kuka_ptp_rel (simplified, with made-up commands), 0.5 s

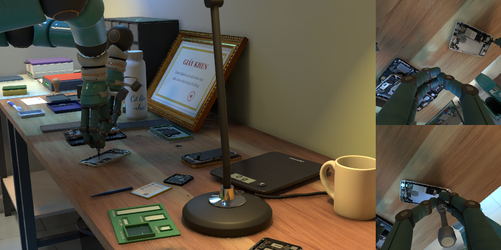R joints 123 54 -101 102 99 -68 -154, 503 -100 58, 1 0 -100, -71 -70 -1, 4, tips 0 -10 145, 12 9 146, -12 13 146. L joints 107 35 -73 60 -77 93 -90, 562 48 56, -29 -12 -95, -70 -65 29, 0, tips 0 6 145, 12 -4 146, -12 -3 146. Torso joints 381. Base. Camera 172 -1256 391, 43 87 -25, 90 -45 -2

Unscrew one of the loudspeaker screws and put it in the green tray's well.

R: PTP_REL {A1 2.07, A2 -0.05, A3 -2.66, A4 0.31, A5 1.54, A6 1.40, A7 36.98}
R: GRIP(0.0)
R: SET_index({index_x 0.0, index_y -1.4, index_z 0.2})
R: SET_middle({middle_x 0.0, middle_y -0.9, middle_z 0.0})
L: PTP_REL {A1 -0.16, A2 -0.12, A3 -0.05, A4 -0.17, A5 -0.03, A6 -0.08, A7 -0.12}
SET_torso({t1 1.0})
